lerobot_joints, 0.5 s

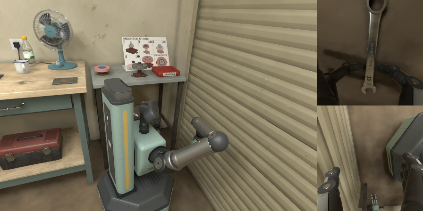R joints -29 143 56 131 -65 40 8, 383 -176 426, -1 0 -100, -99 16 1, 126, tips 0 -75 145, 23 74 147, 0 74 147, -23 74 147. L joints 79 60 -119 66 -52 9 12, 490 552 12, -1 0 -100, -2 100 0, 26, tips 0 22 129, 23 -103 129, 0 -21 131, -23 -102 129. Torso joints 30. Base. Camera -388 -849 1326, 47 75 -46, 86 -51 6
{"right_j1.pos": -29.2, "right_j2.pos": 142.5, "right_j3.pos": 56.5, "right_j4.pos": 131.1, "right_j5.pos": -65.0, "right_j6.pos": 40.2, "right_j7.pos": 7.7, "right_grip.pos": 100, "right_thumb_x.pos": 0.0, "right_thumb_y.pos": -75.3, "right_thumb_z.pos": 145.1, "right_index_x.pos": 23.0, "right_index_y.pos": 73.6, "right_index_z.pos": 146.7, "right_middle_x.pos": 0.0, "right_middle_y.pos": 73.6, "right_middle_z.pos": 146.7, "right_ring_x.pos": -23.0, "right_ring_y.pos": 73.7, "right_ring_z.pos": 146.7, "left_j1.pos": 78.7, "left_j2.pos": 59.6, "left_j3.pos": -119.2, "left_j4.pos": 65.8, "left_j5.pos": -52.2, "left_j6.pos": 9.3, "left_j7.pos": 12.1, "left_grip.pos": 20, "left_thumb_x.pos": 0.0, "left_thumb_y.pos": 22.4, "left_thumb_z.pos": 128.8, "left_index_x.pos": 23.0, "left_index_y.pos": -102.7, "left_index_z.pos": 128.8, "left_middle_x.pos": 0.0, "left_middle_y.pos": -21.2, "left_middle_z.pos": 130.7, "left_ring_x.pos": -23.0, "left_ring_y.pos": -102.4, "left_ring_z.pos": 129.4, "t1.pos": 29.7, "forward.pos": 0.0, "left.pos": 0.0, "turn_left.pos": 0.0}

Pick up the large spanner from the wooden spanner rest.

{"right_j1.pos": -29.2, "right_j2.pos": 142.5, "right_j3.pos": 56.5, "right_j4.pos": 131.1, "right_j5.pos": -65.0, "right_j6.pos": 40.2, "right_j7.pos": 7.8, "right_grip.pos": 100, "right_thumb_x.pos": 0.0, "right_thumb_y.pos": -75.3, "right_thumb_z.pos": 145.1, "right_index_x.pos": 23.0, "right_index_y.pos": 73.6, "right_index_z.pos": 146.8, "right_middle_x.pos": 0.0, "right_middle_y.pos": 73.6, "right_middle_z.pos": 146.8, "right_ring_x.pos": -23.0, "right_ring_y.pos": 73.6, "right_ring_z.pos": 146.8, "left_j1.pos": 77.2, "left_j2.pos": 58.8, "left_j3.pos": -119.0, "left_j4.pos": 64.6, "left_j5.pos": -50.9, "left_j6.pos": 9.6, "left_j7.pos": 12.1, "left_grip.pos": 20, "left_thumb_x.pos": 0.0, "left_thumb_y.pos": 22.4, "left_thumb_z.pos": 128.9, "left_index_x.pos": 23.0, "left_index_y.pos": -102.8, "left_index_z.pos": 128.7, "left_middle_x.pos": 0.0, "left_middle_y.pos": -21.3, "left_middle_z.pos": 130.6, "left_ring_x.pos": -23.0, "left_ring_y.pos": -102.7, "left_ring_z.pos": 129.2, "t1.pos": 29.7, "forward.pos": 0.0, "left.pos": -0.1, "turn_left.pos": 0.0}
